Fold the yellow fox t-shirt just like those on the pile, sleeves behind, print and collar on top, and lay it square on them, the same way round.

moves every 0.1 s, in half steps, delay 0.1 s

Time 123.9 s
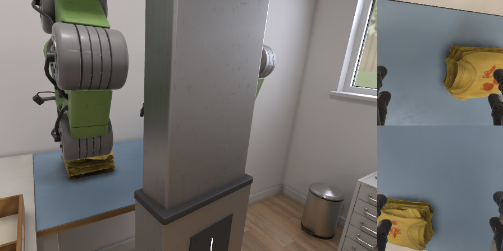C516 R471568477480597516555524420126t518426646i518574646m482574646r482426646e539545429 L409568437491597524442475578126t518574647i518426647m482426647r482574647e451546366

hold
hold
hold
R500500500 L500500500
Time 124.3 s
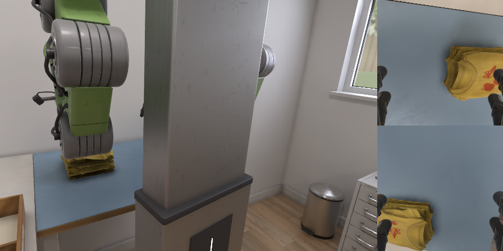C516 R471568477480597516556524420126t518426646i518574646m482574646r482426646e539545429 L409568437491597524442476578126t518574647i518426647m482426647r482574647e451545366

R498500501 L499502502
hold
hold
hold
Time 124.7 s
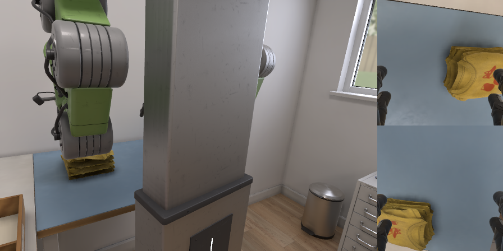C516 R471568477480597516556524420126t518426646i518574646m482574646r482426646e539545429 L409568437491597524442476578126t518574647i518426647m482426647r482574647e451545366

hold
hold
hold
hold
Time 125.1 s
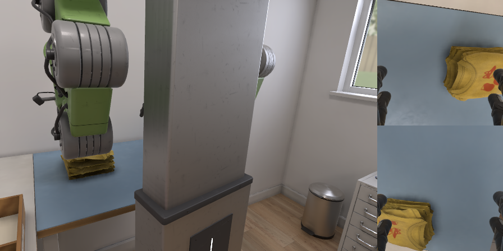C516 R471568477480597516556524420126t518426646i518574646m482574646r482426646e539545429 L409568437491597524442476578126t518574647i518426647m482426647r482574647e451545366

hold
hold
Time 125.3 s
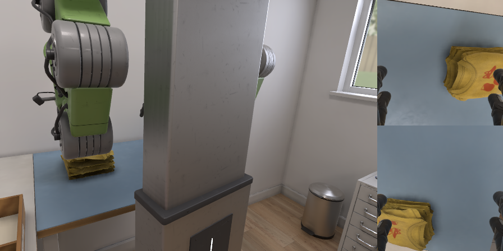C516 R471568477480597516556524420126t518426646i518574646m482574646r482426646e539545429 L409568437491597524442476578126t518574647i518426647m482426647r482574647e451545366

hold
R500500500
done
